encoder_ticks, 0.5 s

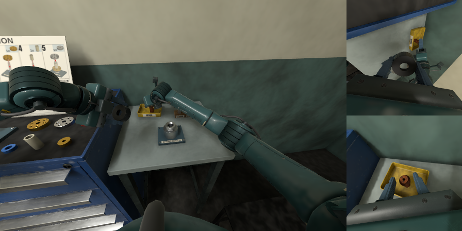R joints 69 5 -59 67 -145 63 30, 682 39 61, 69 30 -66, 40 -92 -1, 46. L joints 92 57 -75 127 -107 68 139, 467 128 160, 59 -39 -71, 67 -26 70, 56. Torso joints 302. Base. Head -7 37. Camera 116 -11 395, 80 -10 -60, -13 -99 0
2833,2107,1377,2808,402,2761,2394,46,3091,2698,1199,3497,829,2816,3634,56,302,0,0,2048,1963,2464

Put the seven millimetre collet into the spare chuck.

2868,2169,1408,2901,426,2846,2418,46,3092,2697,1199,3498,829,2817,3635,46,302,0,0,2048,1963,2464
